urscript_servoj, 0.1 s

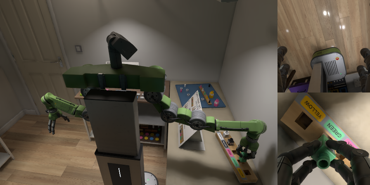R joints 97 34 35 31 141 122 -16, 18 -770 119, 4 -2 -100, 55 83 0, 8, tips 19 -12 146, 18 12 146, -18 10 146, -18 -11 145. L joints 91 -38 92 61 65 -153 137, 77 543 165, 0 0 -100, 96 -30 0, 126, tips 18 74 147, 18 -74 147, -18 -74 147, -18 74 147. Torso joints 717. Base. Camera -772 -283 1061, 83 17 -54, 17 -98 -5
servoj([1.6990, 0.5917, 0.6054, 0.5400, 2.4530, 2.1297, -0.2720]) # right
rq_move(239) # right
set_thumb([0.019, -0.012, 0.146]) # right
set_index([0.018, 0.012, 0.146]) # right
set_middle([-0.018, 0.010, 0.146]) # right
set_ring([-0.018, -0.011, 0.145]) # right
servoj([1.5818, -0.6604, 1.6034, 1.0605, 1.1265, -2.6704, 2.3835]) # left
rq_move(0) # left
set_thumb([0.018, 0.074, 0.147]) # left
set_index([0.018, -0.074, 0.147]) # left
set_middle([-0.018, -0.074, 0.147]) # left
set_ring([-0.018, 0.074, 0.147]) # left
set_torso([0.717])
set_base([0.000, 0.000, 0.0000])

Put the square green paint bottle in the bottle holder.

servoj([1.6947, 0.5808, 0.5659, 0.5616, 2.4857, 2.0702, -0.2350]) # right
rq_move(255) # right
set_thumb([0.018, 0.005, 0.138]) # right
set_index([0.019, -0.013, 0.134]) # right
set_middle([-0.017, -0.011, 0.136]) # right
set_ring([-0.017, 0.009, 0.136]) # right
servoj([1.5820, -0.6594, 1.6018, 1.0611, 1.1258, -2.6696, 2.3825]) # left
